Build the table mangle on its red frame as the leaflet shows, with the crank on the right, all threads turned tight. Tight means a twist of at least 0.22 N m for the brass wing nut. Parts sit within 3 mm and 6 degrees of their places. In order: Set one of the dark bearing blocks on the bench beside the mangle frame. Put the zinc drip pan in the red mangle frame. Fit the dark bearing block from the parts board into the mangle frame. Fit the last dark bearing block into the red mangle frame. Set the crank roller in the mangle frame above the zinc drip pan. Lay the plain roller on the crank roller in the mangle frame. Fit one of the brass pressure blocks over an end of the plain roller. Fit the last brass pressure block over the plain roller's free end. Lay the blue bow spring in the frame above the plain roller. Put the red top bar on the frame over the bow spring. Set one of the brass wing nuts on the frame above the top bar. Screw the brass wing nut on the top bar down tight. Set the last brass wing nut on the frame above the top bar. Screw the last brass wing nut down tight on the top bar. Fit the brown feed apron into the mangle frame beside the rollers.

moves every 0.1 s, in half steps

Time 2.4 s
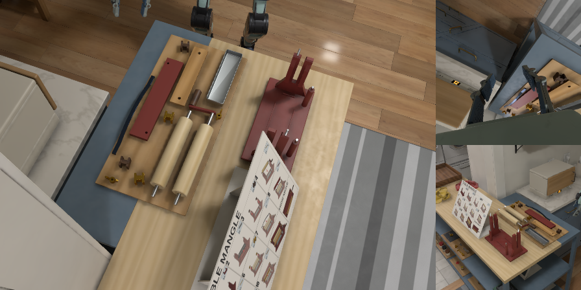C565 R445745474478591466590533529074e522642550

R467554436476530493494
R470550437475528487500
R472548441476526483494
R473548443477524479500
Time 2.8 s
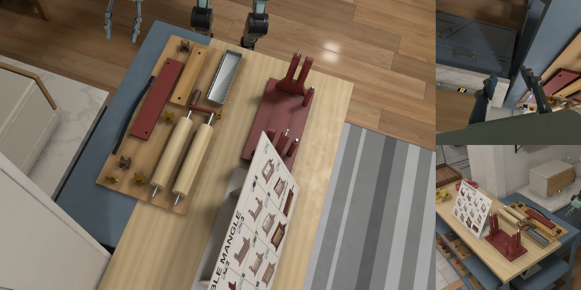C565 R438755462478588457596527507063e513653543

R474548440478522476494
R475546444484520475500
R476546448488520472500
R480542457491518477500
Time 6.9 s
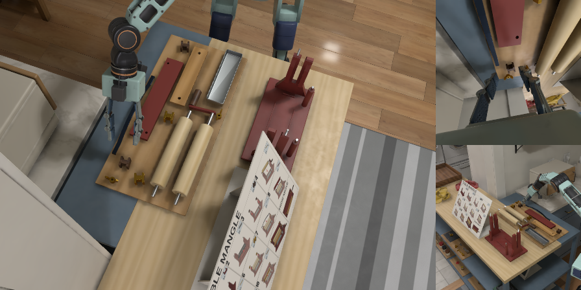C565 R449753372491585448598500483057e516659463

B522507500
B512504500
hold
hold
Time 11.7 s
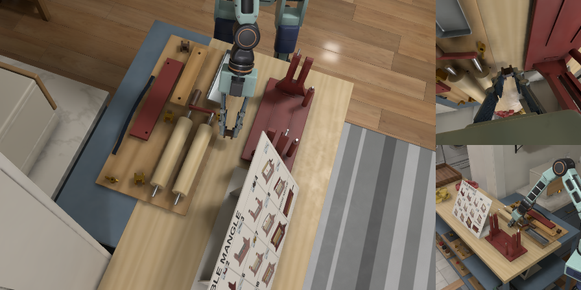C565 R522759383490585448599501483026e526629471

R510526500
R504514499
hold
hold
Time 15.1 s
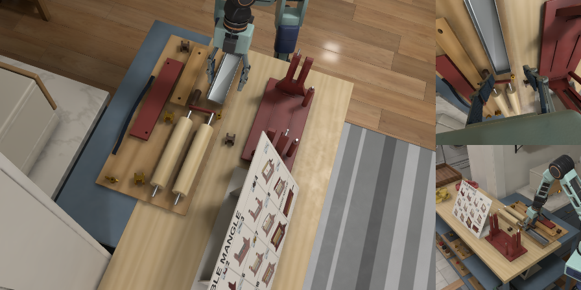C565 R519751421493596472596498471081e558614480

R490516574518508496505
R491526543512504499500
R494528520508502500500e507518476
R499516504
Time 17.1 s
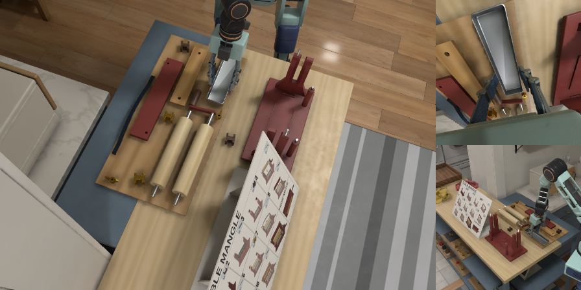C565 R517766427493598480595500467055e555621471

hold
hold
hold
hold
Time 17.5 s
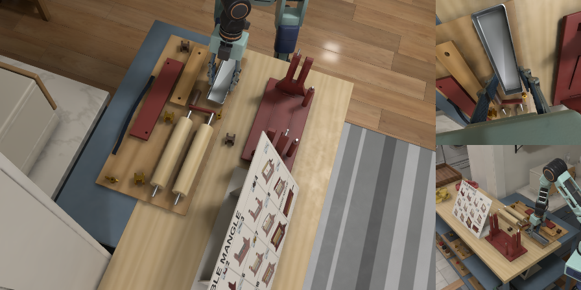C565 R517766427493598480595500467055e555621471

R500486500
R500470498
R500450490
R503440475
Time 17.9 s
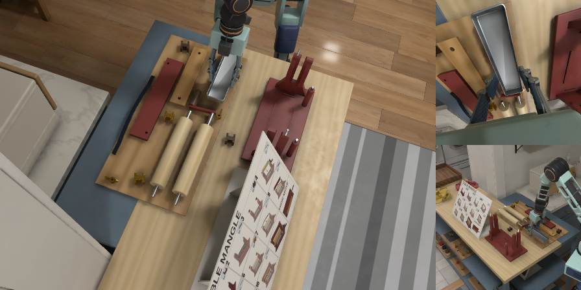C565 R517757426494598480595500467055e559619474

R511446448500500500500
R524462425498500500500
R543480417
R560492419496500501500e553528478
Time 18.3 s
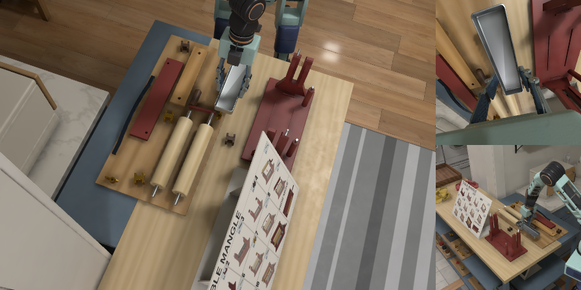C565 R525750410494598480595499467055e568620474

R572502427
R580510435
R582516447502500500500
R586520452
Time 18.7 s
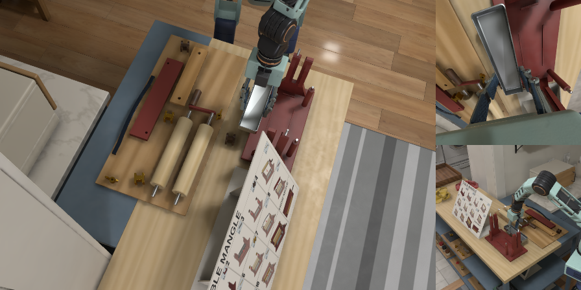C565 R542753397493598480594500467055e581627469

R582522461502500500500
R575520469
R556516477
R536510486e524516497
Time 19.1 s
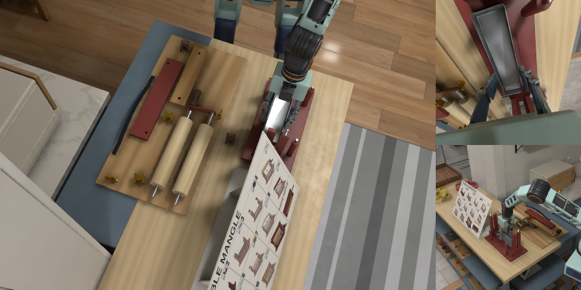C565 R557757390493598481594500467055e590634467

R517504494
hold
hold
hold
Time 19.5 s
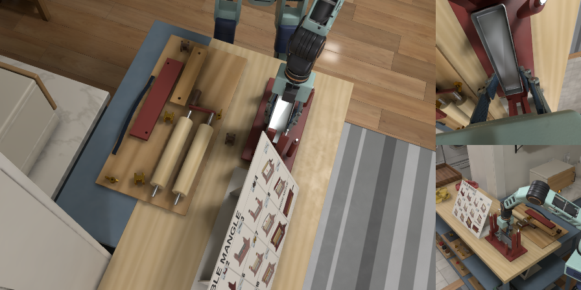C565 R558757390493598480594500467055e592635467

hold
R501508496
R500518492498500500500
R500522492
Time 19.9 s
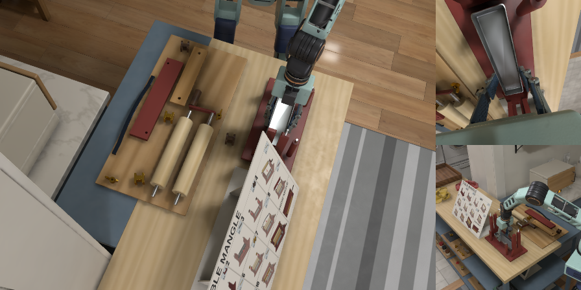C565 R558759389493598480594500467055e592636466

R503520493498500500500
R501518496
R500516498
R500510500
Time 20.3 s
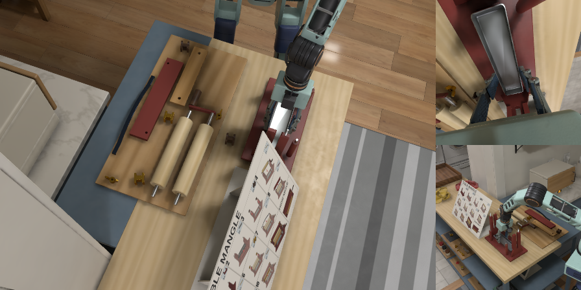C565 R558763388493598480594500467055e591639464

hold
hold
R500502500498500500511
hold
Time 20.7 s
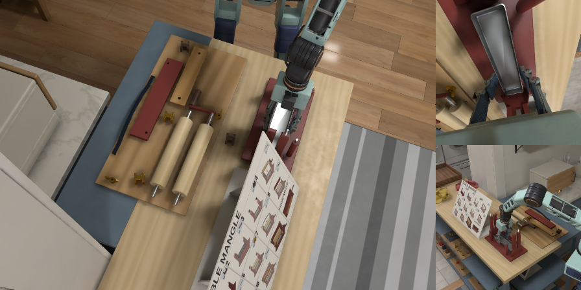C565 R558764388493598480594500467057e591639464

hold
hold
hold
hold
R500484500
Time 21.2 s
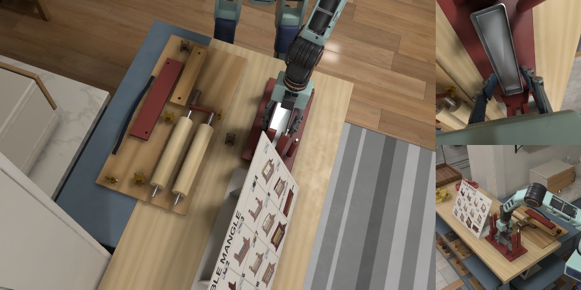C565 R558764388493598479594500467066e591639464

R498466502
R495440505502498500500
R488422513502496500496
R472420531502494500500
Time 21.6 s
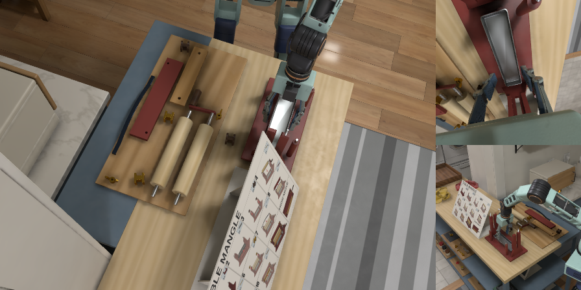C565 R557752389493598479595500468066e591632469

R454428549500492498494e472440547
R438448561496492499500
R433468568494494499500
R428480573492494502500
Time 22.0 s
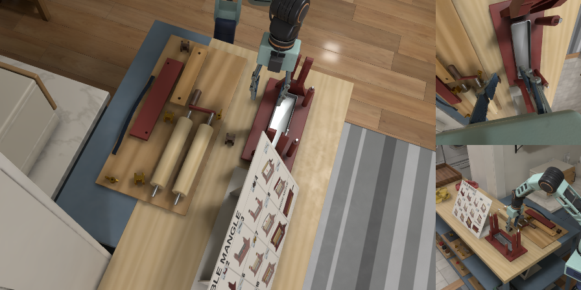C565 R545740402496597476596498474060e581618480

R428490573493494504495
R427498576495494507500
R428504573498494509500
R426508574504494507500
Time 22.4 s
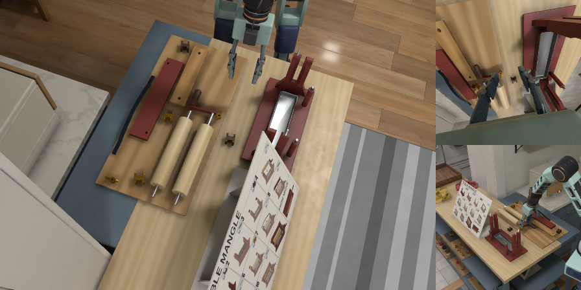C565 R529739419493595471598501479055e569609489

R427512576510496506496
R427516576515496503500
R429518575519494502500e476506485
R429522575520494498500e475514473
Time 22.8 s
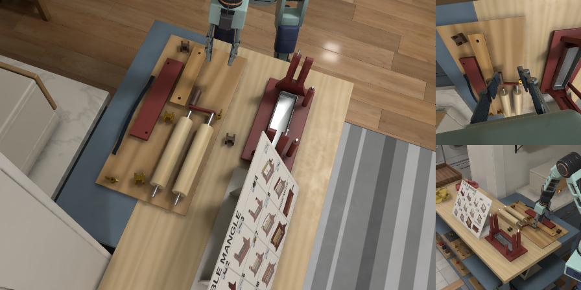C565 R515741433492597478598505482051e561608490

R429524575521494495495
R430526573523494493500
R430528573521494491500
R435530568515494493500
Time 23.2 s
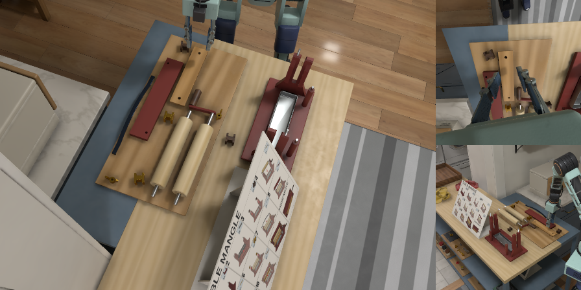C565 R499747450497600493599502488046e552613482

R442530560509494496497
R457528544506496499500
R475520526
R488510513
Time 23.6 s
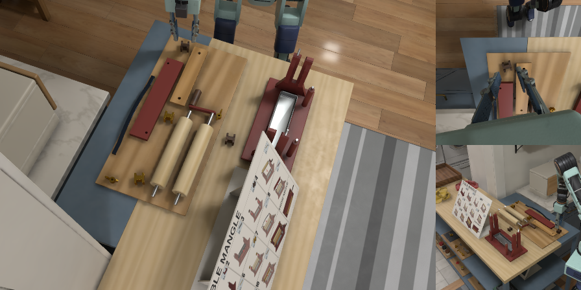C565 R488753461501600499600499492043e542617479

hold
R500500500
R502500500500498500500
R500500500
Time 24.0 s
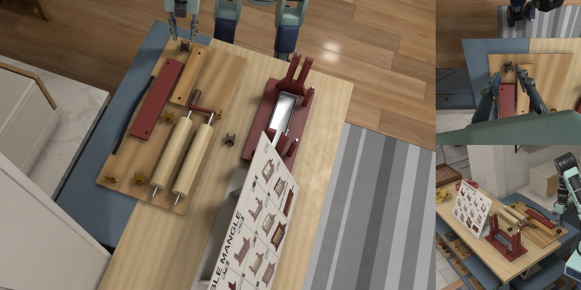C565 R487754462500600500600500492043e542617479

hold
R500502500500500500490
R502516502
R503530505500502500500
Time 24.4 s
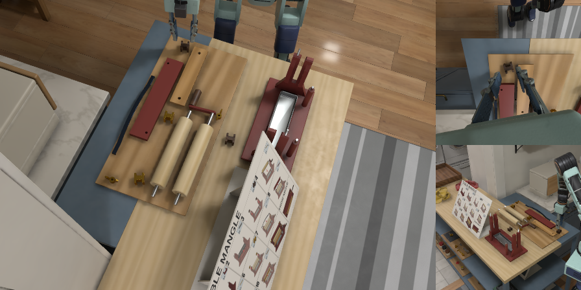C565 R487755463500600500600500493037e541617478

R503536503
R500534502
R500528500
R500520500
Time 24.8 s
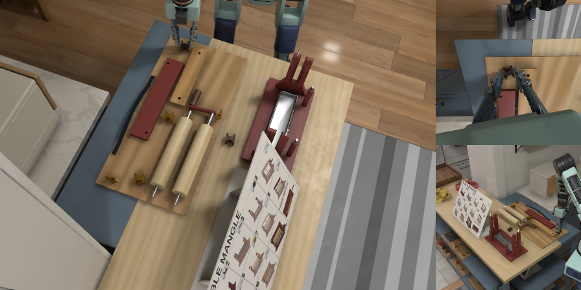C565 R488762463500600500600500492033e537621475

R500510500
hold
hold
R500500500500500500482
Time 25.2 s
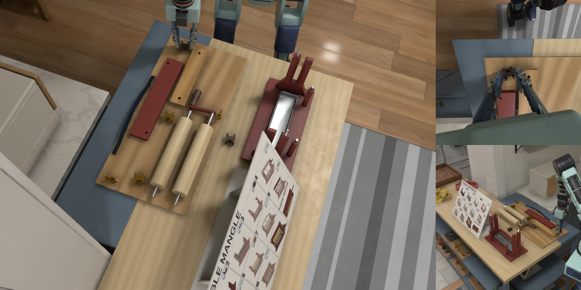C565 R488764463500600500600500492033e536622475

hold
hold
hold
hold
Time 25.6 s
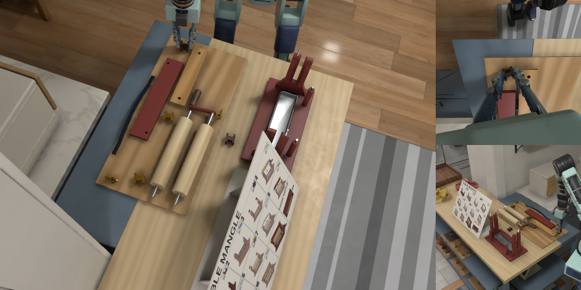C565 R488764463500600500600500492026e536622475

hold
hold
hold
R500484500e516494498
R502468498500498500500e526486507
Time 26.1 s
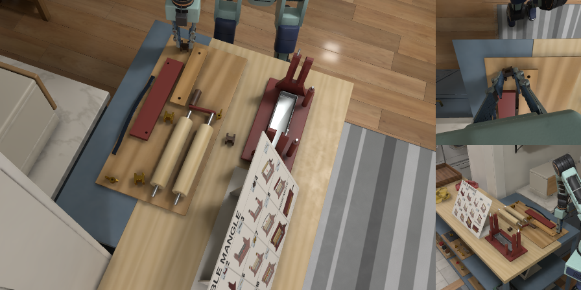C565 R488763463500600500600500492026e537621475

R511452485500492500500e534476517
R520442469500484500500
R531444448499476504500
R544452429493470508500
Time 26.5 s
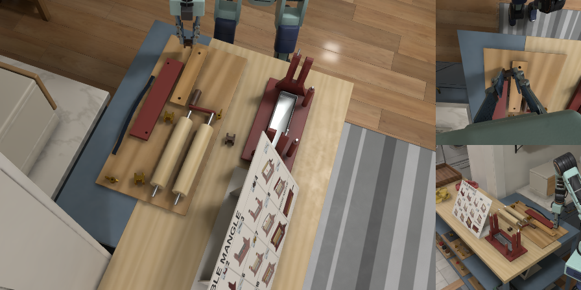C565 R492751456499600499600501503026e546615480

R547458424490468508500
R546460428486468511500
R542462429482470512500
R542464431482472512500
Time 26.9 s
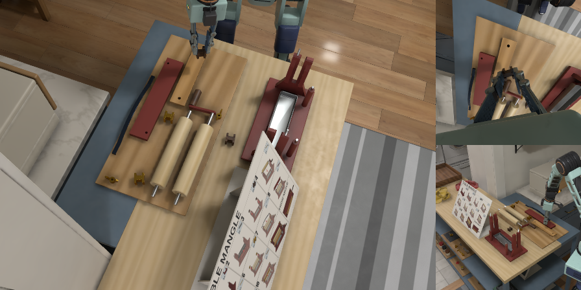C565 R502742440492599488596511526026e555609487

R544464429482470512500
R546464428484468510500
R549464424487468507500
R550462419491466506500
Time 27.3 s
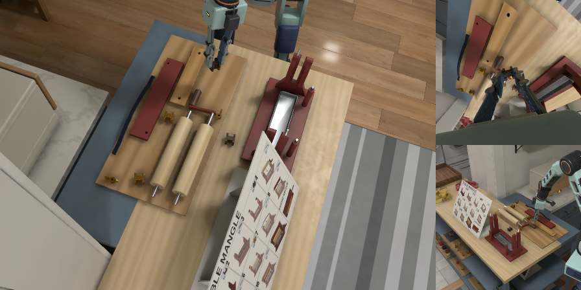C565 R512734424489596474586522546026e558607493

R553460416495464507500e523504493
R553462416499466506500
R553464416505466503500
R550468421511468502500
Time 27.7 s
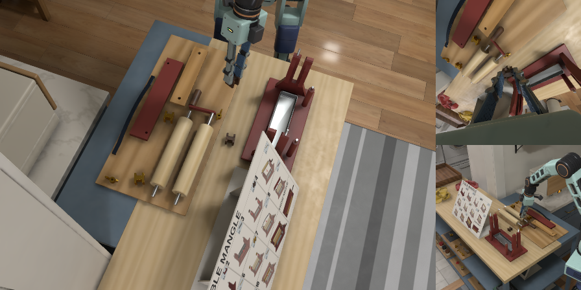C565 R524725406492596472569525567026e563609489

R549470426514468499500
R548472428518470498500
R544474431520472500500
R543476433522472499500
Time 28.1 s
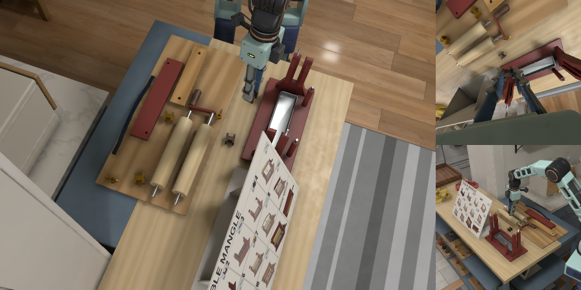C565 R533720392497598483554516582026e565617477

R546476428520470498500
R547478424518470498500
R547482424512480499500
R545490426506490499500
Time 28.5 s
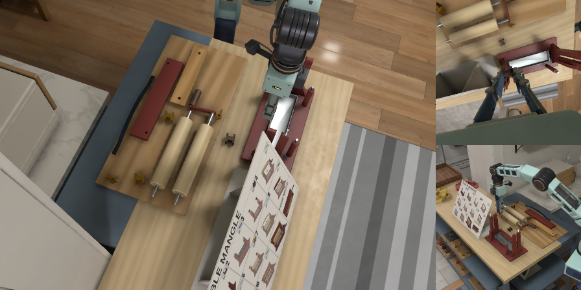C565 R544714374499600499534501594026e564634460

R533502446
R519514467
R509510486
R503502495
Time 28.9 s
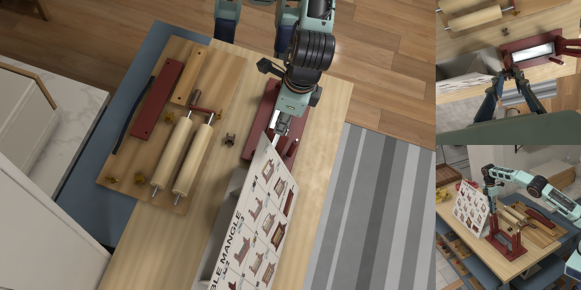C565 R550715366499600500533500595026e563645453

hold
hold
R502510498
R502520498500502502500
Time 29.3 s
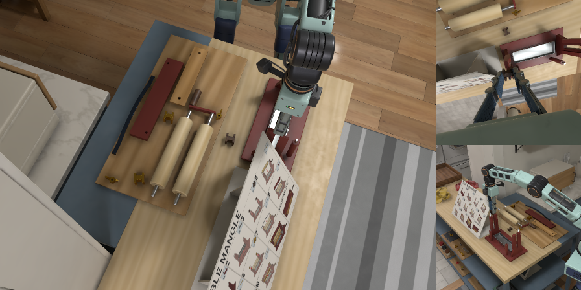C565 R550716366499600500533500594026e563645453

R502522498
R500520500
R498528500e508506498
R500538500e509508496
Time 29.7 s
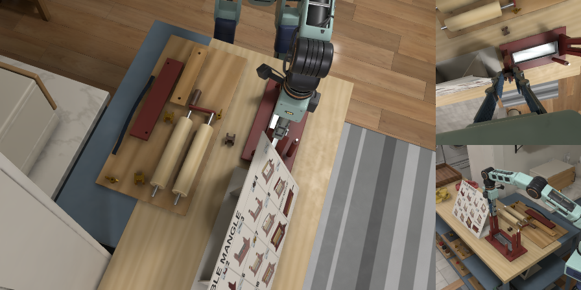C565 R550721365499600500533500594026e564647452

R500550500e507510494
R498554500e505510495
R498558500e505514493
R498558500e504518491
